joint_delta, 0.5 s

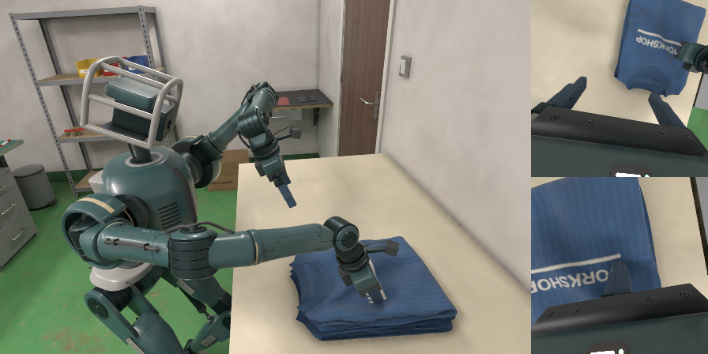R joints 102 12 -112 58 -80 56 -157, 670 -54 863, 41 17 -90, 39 -92 1, 0. L joints 133 21 -100 103 -73 93 -80, 425 69 1047, 36 17 -92, 39 -92 -1, 110. Torso joints 258. Base. Camera 654 -660 1467, -33 83 -44, 94 35 -6

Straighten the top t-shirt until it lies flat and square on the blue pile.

R490487504470504502483500 L499500500499500500499500 B500500500
